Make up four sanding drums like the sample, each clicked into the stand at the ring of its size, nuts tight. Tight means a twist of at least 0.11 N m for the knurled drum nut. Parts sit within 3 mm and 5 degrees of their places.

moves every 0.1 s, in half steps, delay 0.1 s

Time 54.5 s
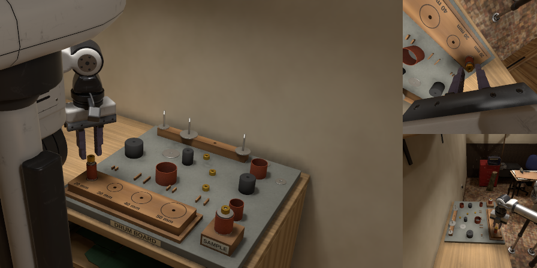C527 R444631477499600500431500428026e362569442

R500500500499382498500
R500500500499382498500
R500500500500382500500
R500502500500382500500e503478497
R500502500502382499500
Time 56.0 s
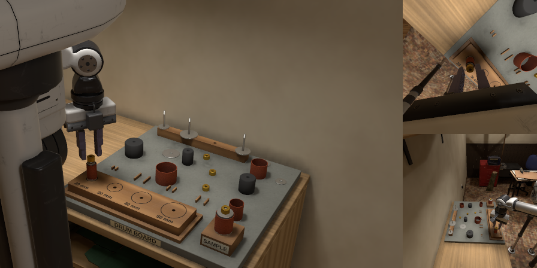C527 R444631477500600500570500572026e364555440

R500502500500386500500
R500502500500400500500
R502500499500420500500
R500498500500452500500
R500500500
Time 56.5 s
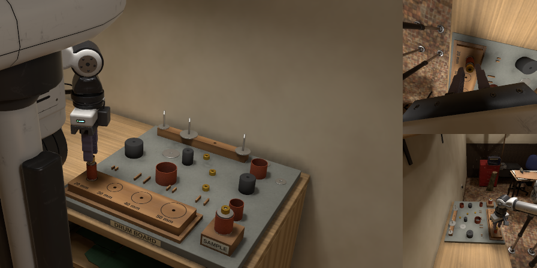C527 R444632477500600500499500600026e366551440

hold
R500500500500500500484
hold
hold
hold
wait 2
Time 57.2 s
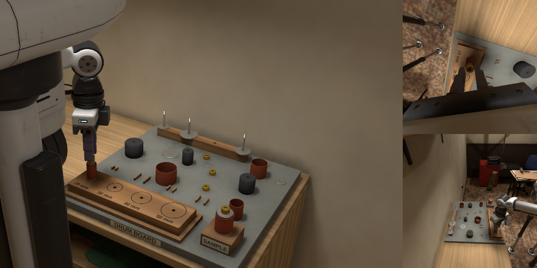C527 R444632477500600500498500600017e366551440

hold
hold
R500500500500546500500
R500500500500594500500e488532503
R500500500500616500500
R500502500500616500500
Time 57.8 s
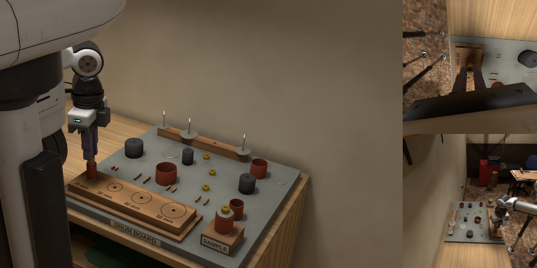C527 R444632477500600500539500592016e364556440

R500502500500618500500
R500500500500618500500
R500500500500618500500
R500500500500618500500
R500500500500618500500e496532506
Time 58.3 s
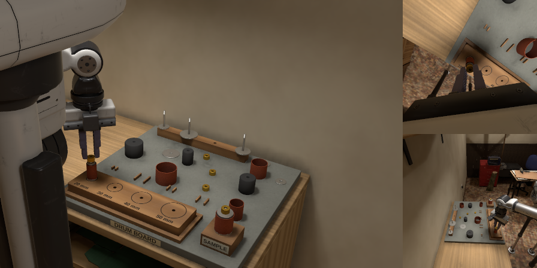C527 R444632477500600500599500513016e362563441

R500500500501618502500
R500500500501618502500
R498500501500614500500
R498500501500588500500
R498500501500558500500
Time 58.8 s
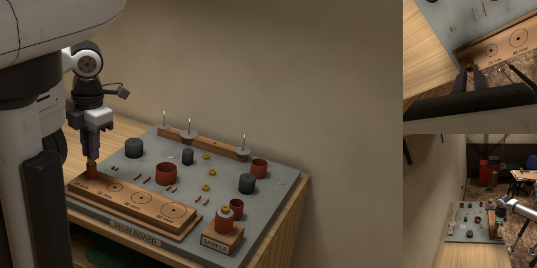C527 R445632477500600500570500428016e362568442

R500500500500542500500
R500500500500538500500
R500500500500538500500
R500500500500544500500
R500502500501570502500
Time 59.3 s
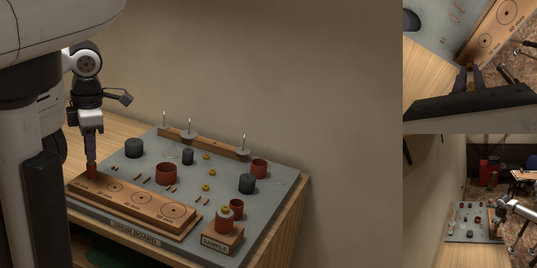C527 R444632477500600500530500405016e361571442

R500502500501598502500e500522504
R500500500498614501500
R500500500498618501500
R500500500500618500500
R500500500500618500500
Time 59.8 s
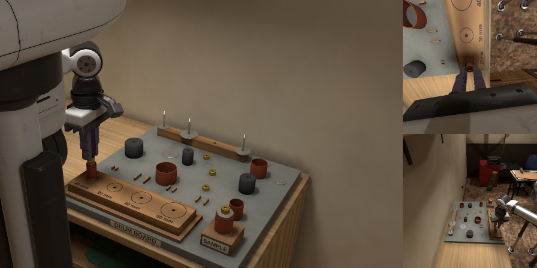C527 R444632477500600500444500417016e361576443

R500500500500618500500
R500500500501618502500
R500500500501618502500
R500500500501618502500
R500500500498618501500
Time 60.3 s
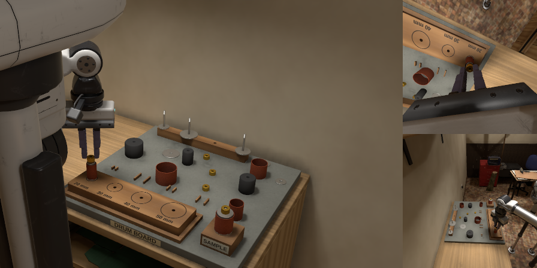C527 R445632477500600500400500496016e361579444

R498500501498616501500
R498500501500600500500e501520502
R498500501500580500510
R500500500501550502500
R500500500501516502500
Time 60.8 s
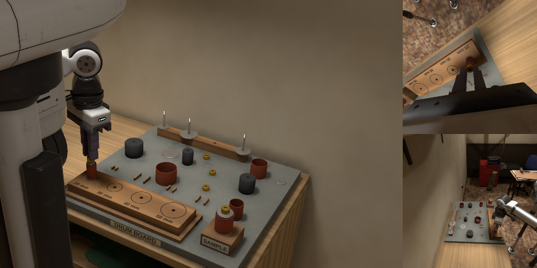C527 R444632477500600499437500577016e361583444

R500502500502460499500
R500502500502412499500
R500500500500388500500
R500500500500382500500
R500500500499382498500
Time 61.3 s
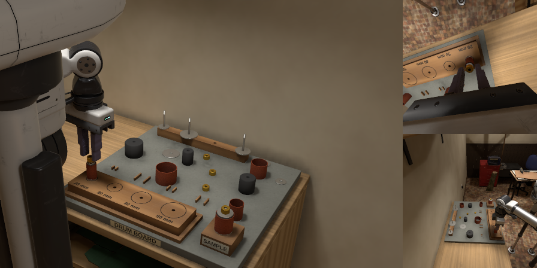C527 R444632477499600500407499536026e361580444

R500500500499382498500
R500500500500382500500e500490500
R500502500500382500500
R500502500500382500500
R500500500500382500500
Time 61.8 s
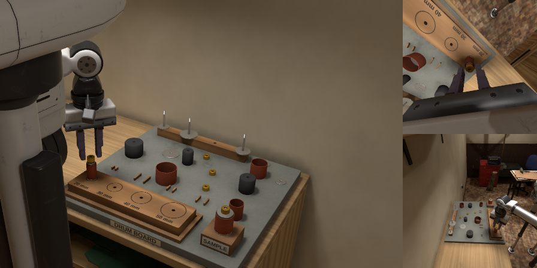C527 R444632477500600500416500446026e361578444

R500498500500382500500
R500500500502382499500
R500500500502382499500
R500502500500382500500e499488498
R500502500499382498500
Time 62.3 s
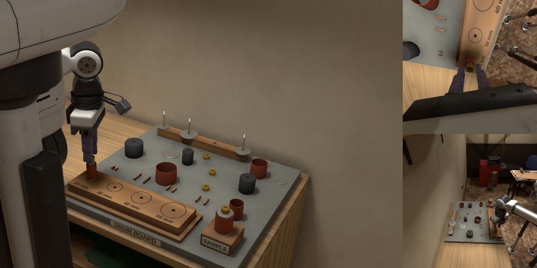C527 R444632477499600500505500400026e361572443

R500500500500382500500
R499500498500382500500
R502500499502382499500
R500500500502382499500
R500500500500382500500
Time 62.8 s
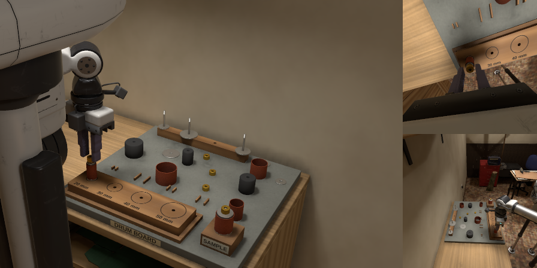C527 R444632477500600500593500464026e362566442

R500500500500382500500e504482498
R500500500500382500500
R500500500500384500500
R500500500500382500500
R500500500500382500500
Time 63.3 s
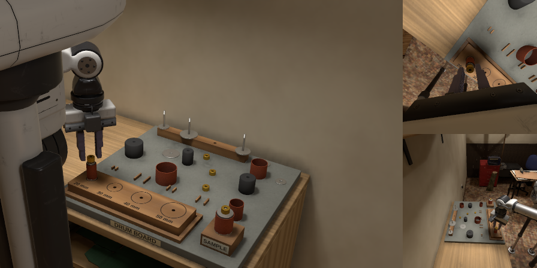C527 R444633477500600500579500562026e363560441

R500502500500386500500e505476496
R500502500500400500500
R502500499500420500500
R500500500500452500500
R500500500
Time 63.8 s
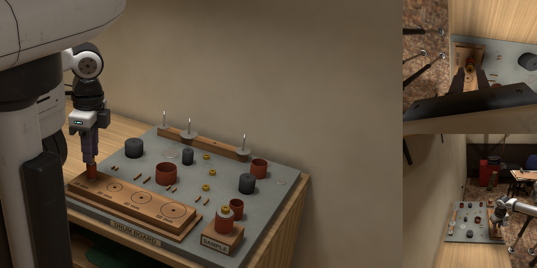C527 R444633477500600500509500600026e365555441

hold
R500500500500500500484
R500500500
hold
hold
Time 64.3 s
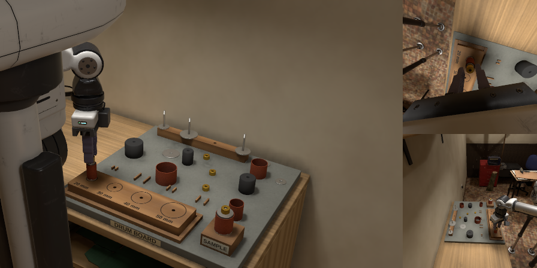C527 R444633477500600500500500600022e365554441

hold
hold
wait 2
R500500500500548500500
R500500500500594500500
R500500500500616500500e489536505
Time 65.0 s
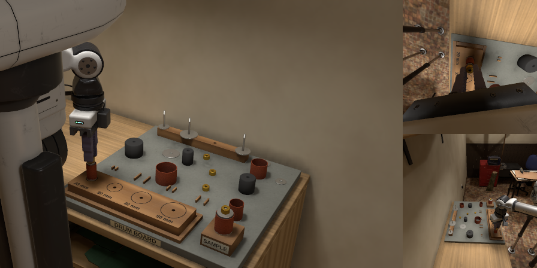C527 R444633477500600500521500598016e365555441

R500500500500616500500
R500500500500618500500
R500500500500618500500
R500500500500618500500
R500500500500618500500
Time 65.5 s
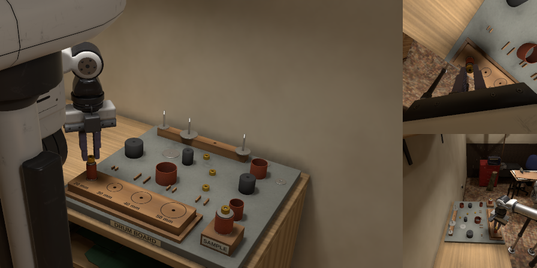C527 R444633477500600500598500521016e362563442

R500500500500618500500
R500500500500618500500
R500500500500618500500e497528503
R500500500500618500500
R500500500500618500500
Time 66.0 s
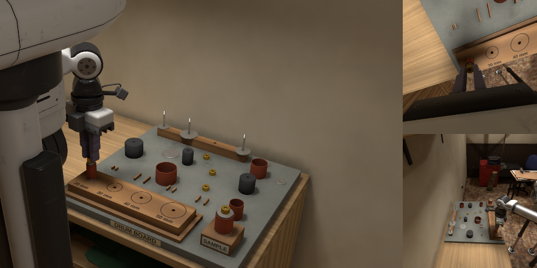C527 R444633477500600500567500426016e361570442

R500500500500618500500
R500500500500618500500
R500500500499618503500
R498500501501618502500
R498500501500618500500e501522502
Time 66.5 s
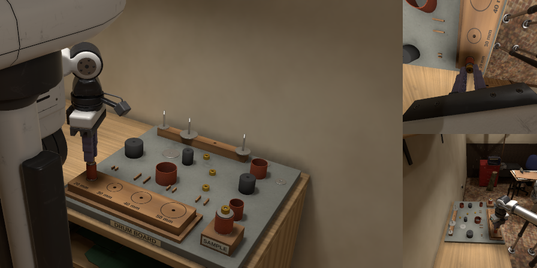C527 R445633477499600500480500402016e361573443

R500500500500618500500
R500500500501618502500
R500500500500618500500
R500500500498618501500
R500500500498618501500
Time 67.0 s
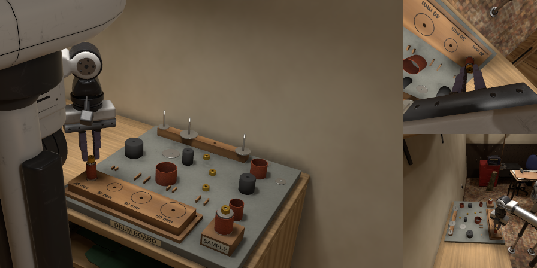C527 R444633477500600500405500468016e361578443

R500500500501618502500
R500500500500618500500
R500500500500614500500e501518502
R500500500500598500500
R500500500500578500510
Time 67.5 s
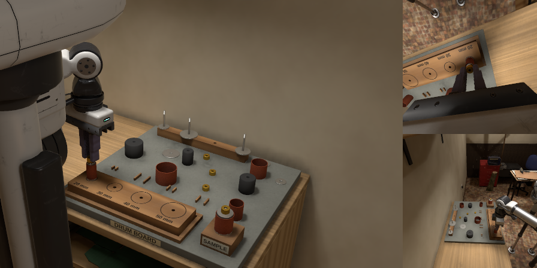C527 R444633477500600500428500570016e361582444

R500500500500548500500
R500500500500514500500
R500500500500460500500
R500500500500412500500
R500500500500388500500
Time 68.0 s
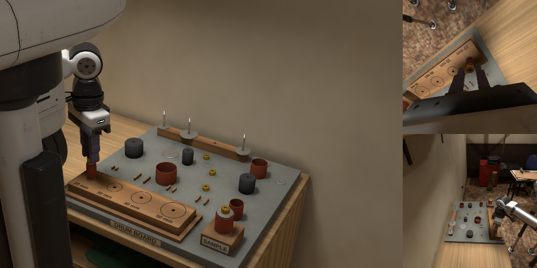C527 R444633477500600500423500564026e361581444

R500502500500382500500e497492497
R500502500500382500500
R500500500500382500500
R500500500500382500500
R500500500500382500500e500492500
